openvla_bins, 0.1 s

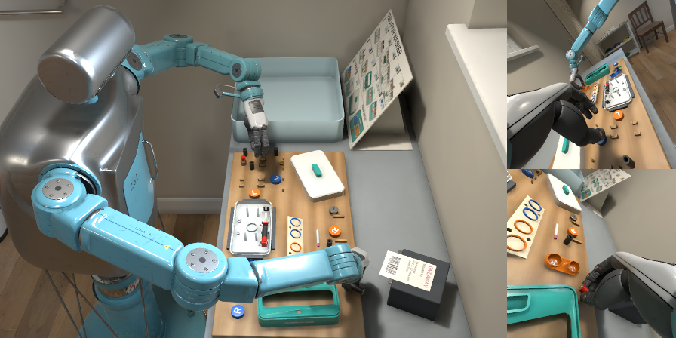R 229 266 1209, 5 73 68, 61 -56 56, 9, tips 15 34 124, 23 58 125, 6 57 125. L 9 -55 1437, 4 88 48, -36 -43 83, 30, tips 15 -24 124, 23 -69 125, 6 -69 125. Base. Camera 1067, -5 -73 -68

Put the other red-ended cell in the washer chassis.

125 119 122 128 124 124 0 128 128 128 128 128 128 128 128 128 128 128 128 128 128 128 79 128 128 128 128 128 128 128 128 128 128 128 128
